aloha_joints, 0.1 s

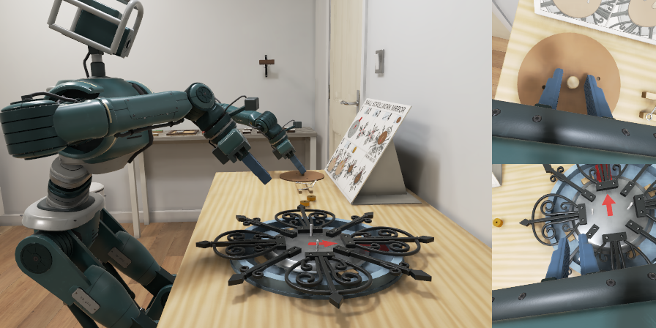R joints 111 82 -104 126 -110 64 45, 473 -330 945, 64 5 -77, 8 -100 0, 15. L joints 84 47 -93 90 -122 58 53, 626 251 828, 59 -1 -81, -1 -100 0, 32. Torso joints 287. Base. Camera 444 -1173 1148, -1 98 -20, 100 0 -3
[1.467, 0.823, -1.627, 1.575, -2.131, 1.008, 0.917, 0.29, 1.942, 1.432, -1.811, 2.199, -1.924, 1.114, 0.781, 0.13, 0.287, 0.000, 0.000, 0.000]

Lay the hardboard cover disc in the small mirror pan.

[1.454, 0.816, -1.629, 1.562, -2.143, 0.993, 0.920, 0.29, 1.942, 1.432, -1.811, 2.199, -1.924, 1.113, 0.780, 0.13, 0.287, 0.000, 0.000, 0.000]
